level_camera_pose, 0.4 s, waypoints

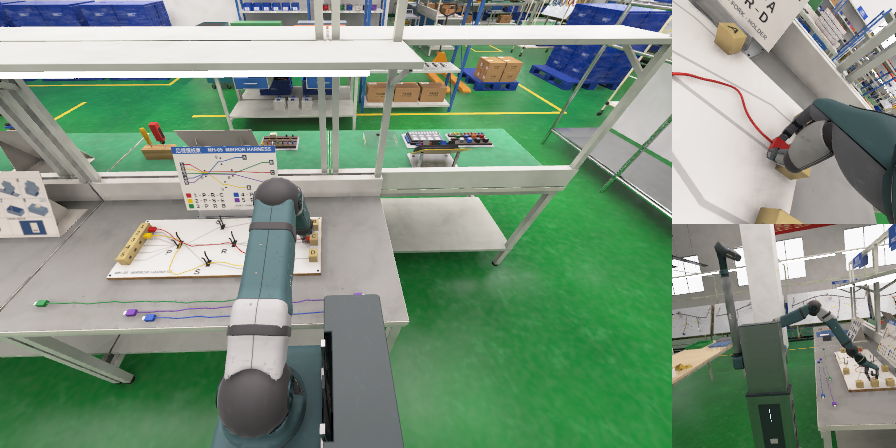R -132 842 730, 1 100 1, 0 -1 100, 6, tips 20 33 124, 16 64 125, 7 45 63. Base. Head -92 46. Camera 1710, 0 72 70, 100 0 0
R467711432501600501500499600006t500500500i500500500m500500500 B500500500 E500500

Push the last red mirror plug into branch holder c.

R466710433501600500500500600011t500497499i501504500 B500500498 E501500
